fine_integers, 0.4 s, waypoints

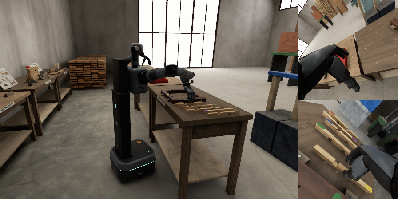R 410 -438 54, 0 1 -100, -19 -98 -1, 28, tips 17 24 124, 26 69 125, 6 69 125, -15 69 121. L 427 430 303, 0 0 -100, -100 0 0, 96, tips 17 13 122, 29 -106 123, 6 -107 125, -18 -107 121. Base. Camera -717 -1587 542, 48 82 -30, 86 -51 0
40985,-43764,5368,-31224,2973,8,2820,1691,2435,12370,2555,6932,12484,560,6878,12495,-1458,6935,12111,42654,43040,30257,22212,-22215,4,9600,1687,1270,12194,2906,-10602,12347,560,-10694,12458,-1799,-10701,12100,0,0,0

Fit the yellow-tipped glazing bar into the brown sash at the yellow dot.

41012,-43781,2229,-31232,2978,20,69,1692,2963,12378,2417,5932,12489,560,6086,12502,-1392,5805,12120,42680,43036,30253,22215,-22214,7,9600,1687,1270,12194,2906,-10602,12347,560,-10694,12458,-1799,-10701,12100,1,0,0
